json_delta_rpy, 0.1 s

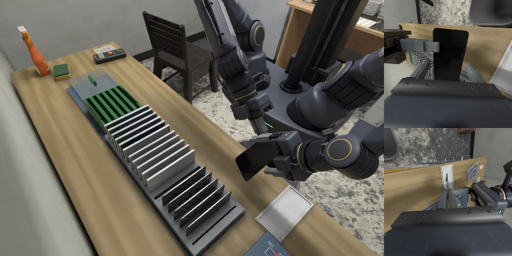R 342 129 964, 0 71 -71, 0 71 71, 3. L 384 161 948, 0 -70 -71, 1 71 -70, 89. Base. Camera 777 316 1449, -45 -52 -73, -77 64 2

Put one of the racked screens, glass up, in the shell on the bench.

{"right": {"grip": 0.00}, "left": {"grip": 0.61}}
